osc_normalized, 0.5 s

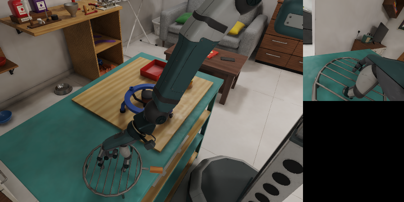R 319 614 47, -17 34 -93, 75 65 9, 36, tips 15 13 124, 15 81 125, 6 45 63. Camera 9 757 605, 54 -54 -65, -70 -71 2

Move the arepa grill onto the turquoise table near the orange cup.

[-0.001, 0.002, -0.046, -0.004, 0.005, 0.000, 0.56, 0.000, 0.000, 0.000, 0.000, 0.000, 0.000, 0.000, 0.000, 0.000]
